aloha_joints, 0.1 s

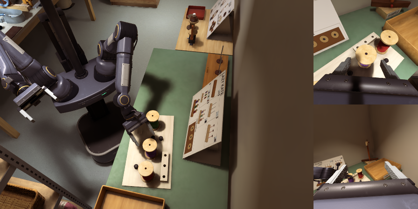R joints 2 -22 -6 135 115 25 42, 432 -220 399, 94 32 -7, 32 -94 -9, 110. L joints -10 46 10 92 91 -36 88, 642 100 131, 66 8 -74, 12 -99 0, 86. Torso joints 493. Camera 1125 -69 1089, -52 28 -81, 54 84 -6
[-0.172, 0.797, 0.174, 1.605, 1.594, -0.631, 1.536, 0.78, 0.027, -0.382, -0.098, 2.352, 2.005, 0.434, 0.736, 1.00, 0.493]

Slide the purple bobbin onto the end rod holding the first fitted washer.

[-0.158, 0.882, 0.146, 1.554, 1.525, -0.592, 1.592, 0.78, 0.027, -0.382, -0.098, 2.352, 2.005, 0.435, 0.736, 1.00, 0.493]
